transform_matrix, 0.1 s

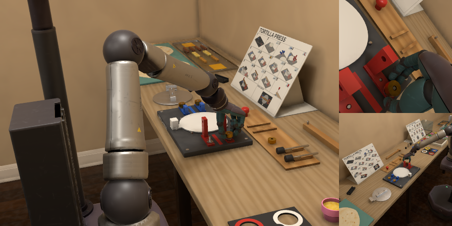R 466 401 46, -2 -1 -100, 92 40 -2, 30, tips 15 24 124, 24 69 125, 6 69 126, -9 40 62, -21 38 57. Base. Camera -12 -822 682, 20 90 -39, 97 -25 -7
matrix: -0.397 0.918 -0.015 0.466 0.918 0.396 -0.011 0.401 -0.004 -0.018 -1.000 0.046; gripper: 0.030; thumb: 0.015 0.024 0.124; index: 0.024 0.069 0.125; middle: 0.006 0.069 0.126; ring: -0.009 0.040 0.062; little: -0.021 0.038 0.057
base: 0.000 0.000 0.000

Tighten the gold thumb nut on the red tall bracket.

matrix: -0.614 0.789 -0.009 0.466 0.789 0.614 0.003 0.402 0.008 -0.005 -1.000 0.048; gripper: 0.020; thumb: 0.015 0.030 0.124; index: 0.024 0.065 0.125; middle: 0.007 0.063 0.125; ring: -0.010 0.040 0.066; little: -0.021 0.039 0.060
